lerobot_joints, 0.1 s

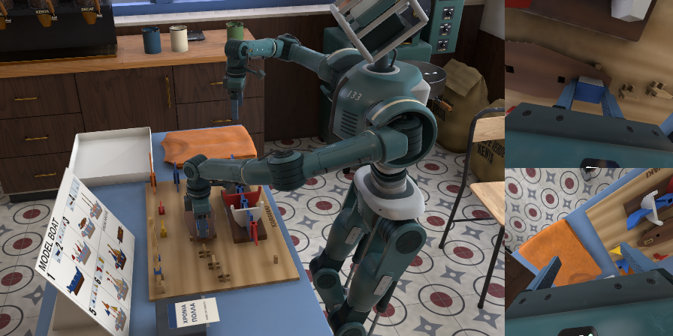R joints 94 67 -79 114 -82 102 -117, 400 -302 1115, 1 1 -100, 26 97 1, 110. L joints 83 12 -103 60 -88 74 -129, 560 77 905, -1 0 -100, -5 100 0, 42. Torso joints 464. Base. Camera 591 1295 1809, -13 -86 -50, -99 16 -1
{"right_j1.pos": 94.2, "right_j2.pos": 67.1, "right_j3.pos": -79.0, "right_j4.pos": 114.0, "right_j5.pos": -82.4, "right_j6.pos": 102.3, "right_j7.pos": -116.9, "right_grip.pos": 100, "left_j1.pos": 83.0, "left_j2.pos": 12.5, "left_j3.pos": -103.4, "left_j4.pos": 60.0, "left_j5.pos": -88.4, "left_j6.pos": 74.0, "left_j7.pos": -129.3, "left_grip.pos": 39, "t1.pos": 464.1, "forward.pos": 0.0, "left.pos": 0.0, "turn_left.pos": 0.0}

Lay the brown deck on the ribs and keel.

{"right_j1.pos": 94.2, "right_j2.pos": 67.1, "right_j3.pos": -79.0, "right_j4.pos": 114.0, "right_j5.pos": -82.4, "right_j6.pos": 102.3, "right_j7.pos": -116.9, "right_grip.pos": 100, "left_j1.pos": 83.0, "left_j2.pos": 12.5, "left_j3.pos": -103.4, "left_j4.pos": 60.0, "left_j5.pos": -88.4, "left_j6.pos": 74.0, "left_j7.pos": -129.6, "left_grip.pos": 4, "t1.pos": 464.1, "forward.pos": -0.2, "left.pos": -0.2, "turn_left.pos": 0.0}
